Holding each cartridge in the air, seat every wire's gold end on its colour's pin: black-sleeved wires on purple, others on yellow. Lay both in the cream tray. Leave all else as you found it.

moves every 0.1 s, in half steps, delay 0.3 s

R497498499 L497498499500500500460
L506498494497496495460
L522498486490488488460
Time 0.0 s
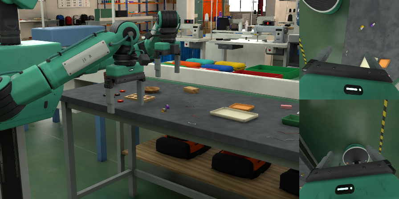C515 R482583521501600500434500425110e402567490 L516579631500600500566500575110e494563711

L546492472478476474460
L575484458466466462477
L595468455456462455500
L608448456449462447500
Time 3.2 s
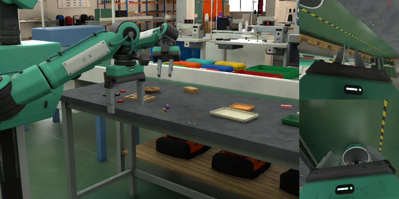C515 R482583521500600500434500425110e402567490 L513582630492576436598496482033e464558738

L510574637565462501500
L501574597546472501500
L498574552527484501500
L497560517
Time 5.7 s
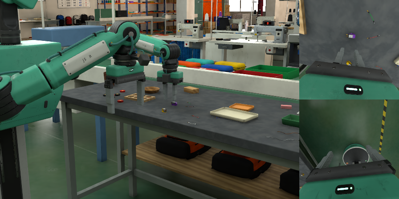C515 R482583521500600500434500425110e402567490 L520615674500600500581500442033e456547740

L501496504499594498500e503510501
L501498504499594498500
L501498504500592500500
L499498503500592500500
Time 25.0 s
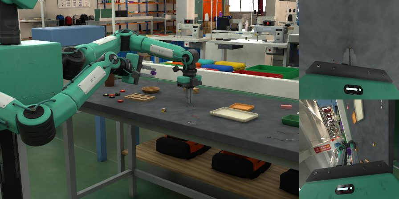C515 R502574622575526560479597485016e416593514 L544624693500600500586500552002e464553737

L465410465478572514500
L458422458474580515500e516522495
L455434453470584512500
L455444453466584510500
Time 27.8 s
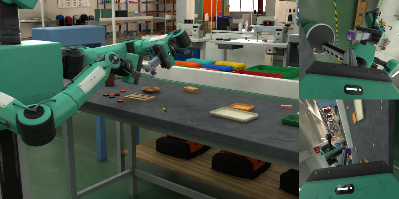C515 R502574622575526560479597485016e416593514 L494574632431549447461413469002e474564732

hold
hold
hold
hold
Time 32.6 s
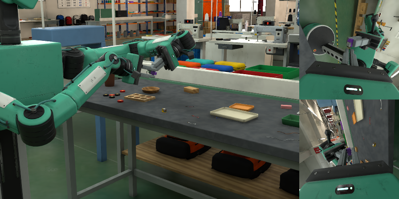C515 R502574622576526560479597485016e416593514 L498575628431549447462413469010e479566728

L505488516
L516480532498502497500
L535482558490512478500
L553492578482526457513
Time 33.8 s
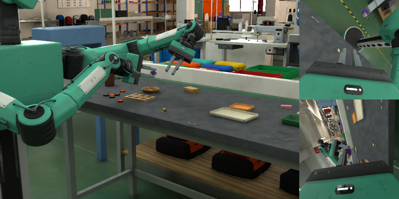C515 R502574622575526560479597485016e416593514 L520582655452579462413462531020e476565730

L541552540498580449500
L543556541502582451500
L543564541505584456500
L542570539511582462500
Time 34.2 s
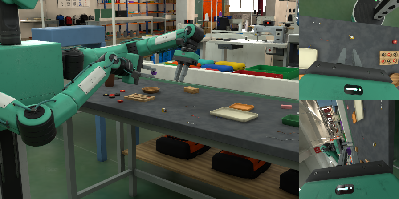C515 R502574622575526560479597485016e416593514 L530593665471593478437499578020e475565731

L532578531513572468500
L521578522511556476500
L510560512508532487500
L501538502
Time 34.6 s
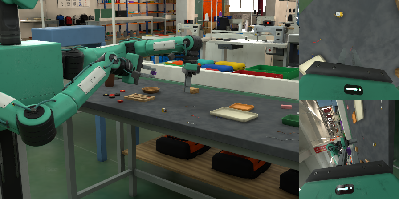C515 R502574622575526560479597485016e416593514 L539606673490599493490506599020e472564733

L497518499499502498500
hold
hold
hold
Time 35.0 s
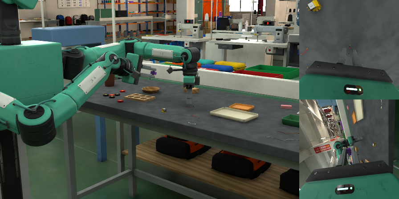C515 R502574622575526560479597485016e416593514 L542620676500600500518500598020e471563734

hold
hold
hold
hold
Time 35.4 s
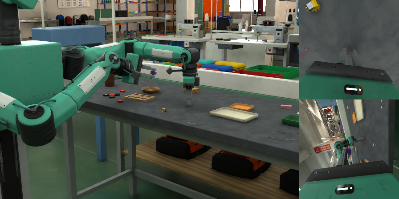C515 R502574622575526560479597485016e416593514 L542621676500600500518500598020e470563735

hold
hold
hold
hold
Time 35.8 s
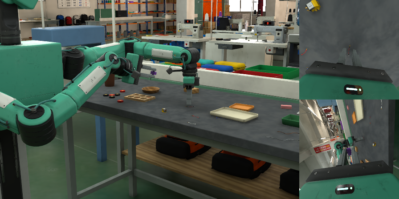C515 R502574622575526560479597485016e416593514 L542621676500600500518500598020e470563735

L497502499500502500500
L496508498502508499500
L496512498502512499500
L494512499500510500500
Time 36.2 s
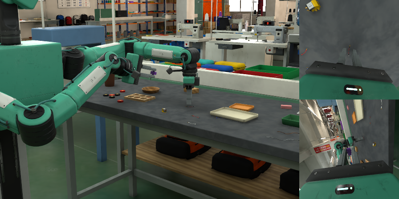C515 R502574622575526560479597485016e416593514 L542621676500600500518500598020e470563735

L494508499500506500500
L497504499
L497502499500502500480
hold
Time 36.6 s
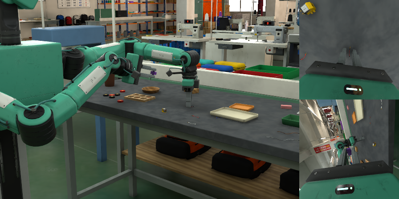C515 R502574622575526560479597485016e416593514 L542624675500600500525500597020e470563734

hold
hold
hold
hold
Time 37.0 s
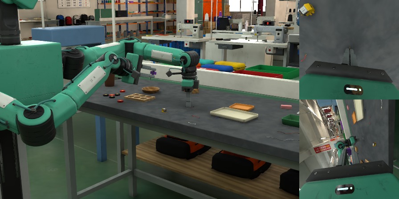C515 R502574622575526560479597485016e416593514 L542624675500600500526500597002e470563734

L500482500
L497460499498494501500
L487430492494472509500
L476410485489448519500
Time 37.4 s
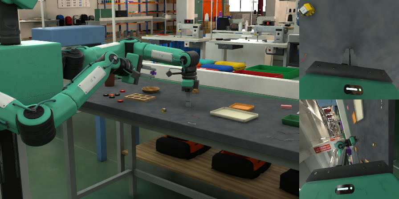C515 R502574622575526560479597485016e416593514 L542624675500600500526500597002e470563734

L466410477489432527500
R497498499 L460420471490424533500
L458432468494424538500
L455438467496424541500
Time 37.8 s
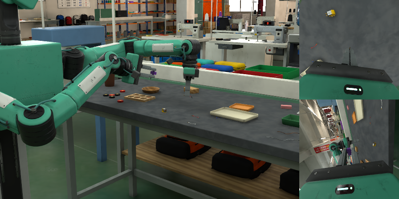C515 R502574622575526560479597485016e416593514 L539608673491599493498507600002e471563734

L455446467500426543500
L455448467505426547500
L455450467508428549500
L455452467511432553500
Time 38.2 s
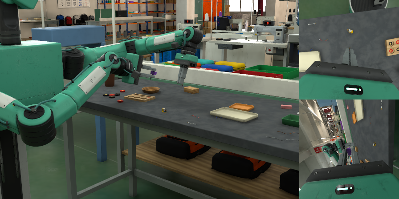C515 R502574622575526560479597485016e416593514 L530594666472594478442501581002e473563733

L454452466514434555500
L450452463518436557500
L448454460521440558500e503506501
L447456456523444561500e502506499
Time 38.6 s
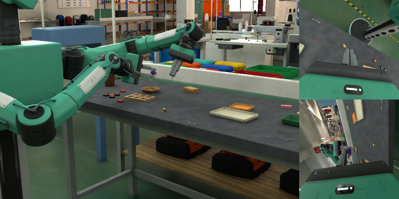C515 R502574622575526560479597485016e416593514 L521585660456583466415473545002e474563732

L442460444527450564500
L437468433529454562500
L443488427523466550500
L452508431514478532500
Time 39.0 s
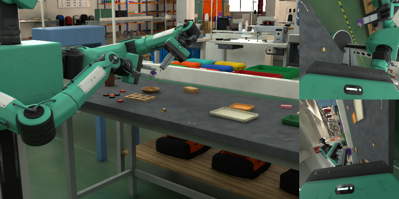C515 R502574622575526560479597485016e416593514 L510575651441566453426433499002e473564732

L468518447505490516500
L481516467502496503500
L490508485
hold
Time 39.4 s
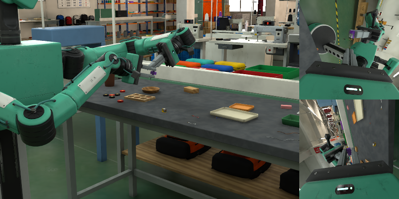C515 R502574622575526560479597485016e416593514 L498573634432550447461413469002e474563732

hold
hold
hold
hold
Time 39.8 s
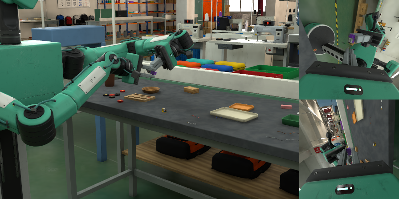C515 R502574622575526560479597485016e416593514 L496575631432550446462413468002e475564731

hold
hold
hold
hold
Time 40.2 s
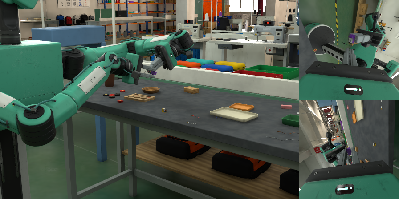C515 R502574622575526560479597485016e416593514 L496575632432550446461413468002e475564731

hold
hold
hold
hold
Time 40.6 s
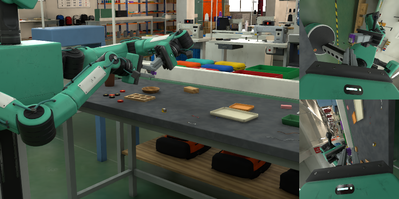C515 R502574622575526560479597485016e416593514 L496575632432550446461413468002e475564731

hold
hold
hold
hold
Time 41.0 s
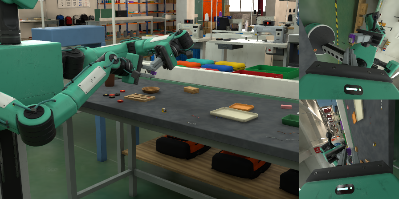C515 R502574622575526560479597485016e416593514 L496575632432550446461413468002e475564731

L497498499497498499500
L497498499497496499500
L496498501496490498500
L496500498494486494500
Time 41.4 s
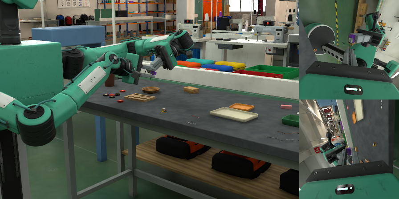C515 R502574622575526560479597485016e416593514 L496575631432550446461413469002e475564731

L496500498493484493500
L496498498493484493500
L494498499494484494500
L496498498492484495500
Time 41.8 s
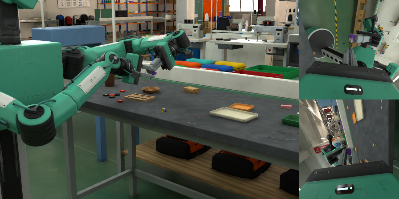C515 R502574622575526561479597485016e416593514 L496575631438549439461413469002e471562734

L496498498491484494500
L497498499493484493500
L496500501494486494500
L496500498495488496500
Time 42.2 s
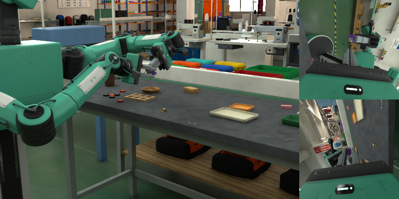C515 R502574622575526561479597485016e416593514 L496575631449548429462413469002e464559738

L496498498496492498500
L497498499498494497500
hold
hold
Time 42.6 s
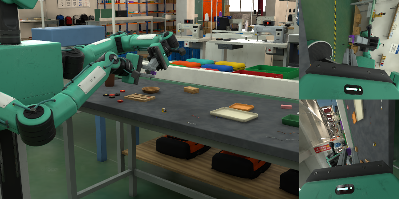C515 R502574622575526561479597485016e416593514 L496575631458547422462413469002e457557742

hold
L497498499501502502500
L497496499502506503500
L498496501504510502500
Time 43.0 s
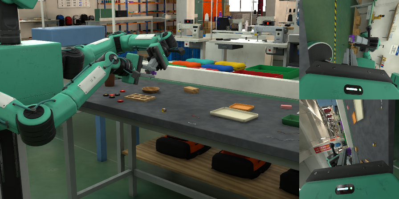C515 R502574622575526560479597485016e416593514 L496575631460547421461413469002e456556742

L498498501505514504500
L498498501506516506500
L498496501509516506500
L496496501509516506500
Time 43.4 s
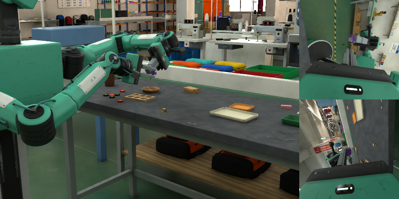C515 R502574622575526560479597485016e416593514 L496575631456547424461413469002e458557741

L496498501508516505500
L498496501508516505500
L498496501507518507500
L497498499506516506500
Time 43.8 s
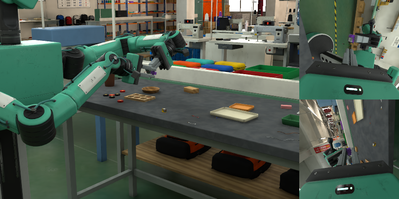C515 R502574622575526560479597485016e416593514 L496575631444549433462413469002e466559737

L497498499505512504500
L497496502504508502500
L497496502503506501500
hold
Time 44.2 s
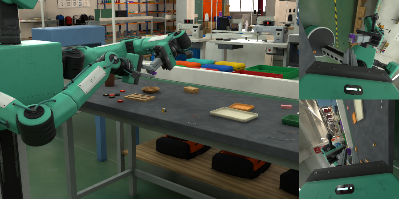C515 R502574622575526560479597485016e416593514 L496575631434550443462413469002e473562733

hold
L497498499
hold
hold
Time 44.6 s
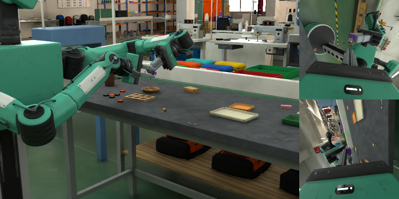C515 R502574622575526560479597485016e416593514 L496575631432550447461413469002e475564731

hold
L501498497
L503498493
L503498493
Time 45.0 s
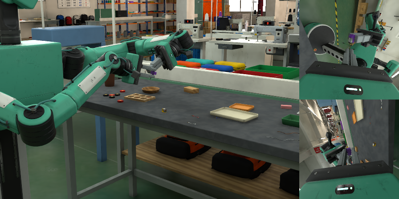C515 R502574622575526560479597485016e416593514 L496575631432550447461413469002e475564731

L501498494
L499498496
L499498496
L501498494
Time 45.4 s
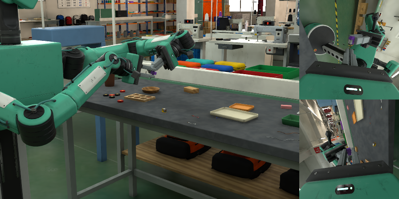C515 R502574622575526560479597485016e416593514 L497575630432550447461413469002e477564730

L502498492
L503498491
L503498491
hold
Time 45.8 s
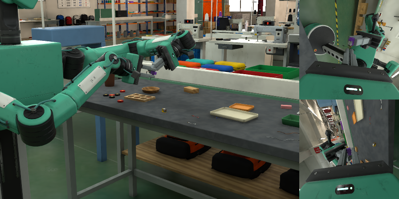C515 R502574621576526560479597485016e416593514 L498575629432550447461413469002e478565729

hold
hold
hold
hold
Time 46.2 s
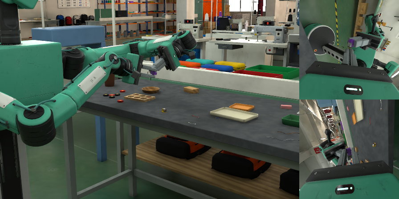C515 R503574621576526560479597485016e416593514 L499575628431550447461413469002e479565728

hold
hold
hold
hold
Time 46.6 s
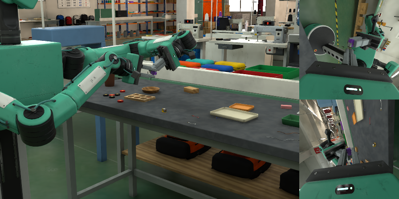C515 R503574621576526560479597485016e416593514 L499575628431550447461413469002e479565728

hold
hold
L496498501500500500510
L496498501500500500507
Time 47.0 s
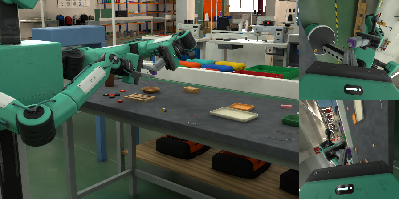C515 R503574621576526560479597485016e416593514 L499575628431550447461413469002e479565728

L498496504
L504488514
L512480526496500498500
L518478536478510493500
